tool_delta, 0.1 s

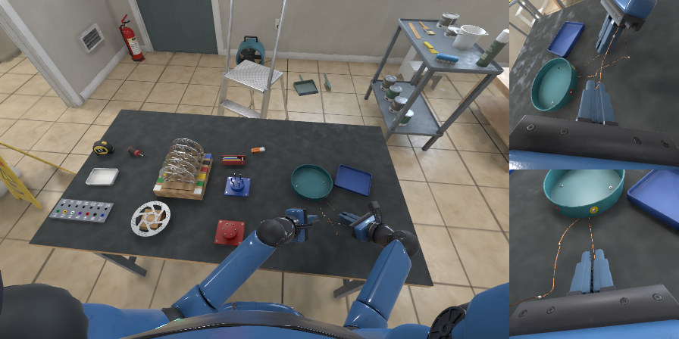R 336 785 355, -39 65 66, 86 0 51, 7. L 196 712 315, 69 58 44, 4 58 -81, 2. Base. Camera 1611, 0 81 59, 100 0 0

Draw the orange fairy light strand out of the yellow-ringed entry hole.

R515503503502488498493 L501500500500500500498
